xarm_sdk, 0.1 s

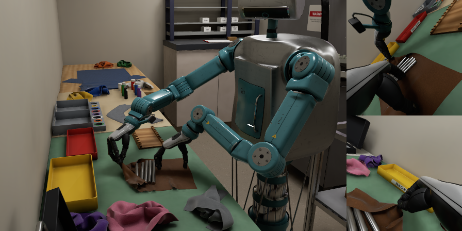R 620 -35 56, 6 36 -93, 97 20 14, 0, tips 14 43 125, 21 50 125, 5 47 126. L 430 3 29, 1 0 -100, -96 27 -1, 79, tips 15 -2 125, 21 -95 126, 4 -96 125. Base. Camera 749 1102 589, -27 -91 -31, -96 28 0
right.set_servo_cartesian([620.3, -35.4, 56.0, 171.4, -19.8, 104.4])
right.set_gripper_position(0)
right.move_thumb(13.9, 42.9, 124.6)
right.move_index(20.6, 49.7, 125.4)
right.move_middle(4.6, 47.2, 125.8)
left.set_servo_cartesian([429.9, 2.5, 28.7, -179.5, 0.0, -105.7])
left.set_gripper_position(697)
left.move_thumb(15.0, -1.8, 124.7)
left.move_index(21.2, -94.6, 125.8)
left.move_middle(4.0, -96.4, 125.2)
base.move(0.0, 0.0, 0.0)

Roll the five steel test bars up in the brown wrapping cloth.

right.set_servo_cartesian([624.0, -42.2, 49.9, 171.3, -19.8, 104.3])
right.move_thumb(16.5, 56.7, 119.6)
right.move_index(19.6, 39.4, 121.6)
right.move_middle(4.9, 42.1, 122.9)
left.set_servo_cartesian([425.5, -23.3, 28.5, -179.4, -0.2, -106.0])
left.set_gripper_position(670)
left.move_thumb(15.4, -2.8, 124.6)
left.move_index(21.3, -93.0, 125.7)
left.move_middle(4.1, -92.3, 125.2)
